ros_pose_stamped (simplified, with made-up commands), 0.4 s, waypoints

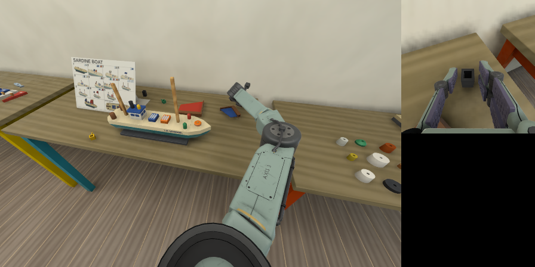R 1070 -100 841, 71 -33 -62, -42 -91 0, 38. Base. Head 12 44. Camera 236 17 1333, 70 15 -70, 21 -98 0
pose: {position: {x: 1.0698, y: -0.0998, z: 0.8415}, orientation: {x: 0.879, y: -0.195, z: 0.424, w: 0.096}}
gripper: {position: 0.0383}
base: {forward: 0.0000, left: 0.0000, turn_left: 0.000}
head: {pan: 0.211, tilt: 0.769}

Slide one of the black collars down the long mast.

pose: {position: {x: 1.0702, y: -0.0998, z: 0.8407}, orientation: {x: 0.879, y: -0.194, z: 0.425, w: 0.095}}
gripper: {position: 0.0003}
base: {forward: 0.0001, left: 0.0002, turn_left: 0.000}
